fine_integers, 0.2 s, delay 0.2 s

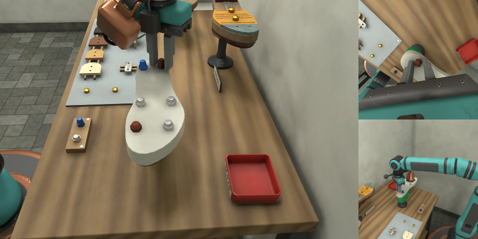R 567 16 947, 1 0 -100, 86 -50 1, 24. Camera 561 -528 1263, 6 75 -66, 100 -7 1
56693,1622,94717,27173,15642,36,2368

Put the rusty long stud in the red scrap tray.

56689,1586,94722,30148,8615,6,2368
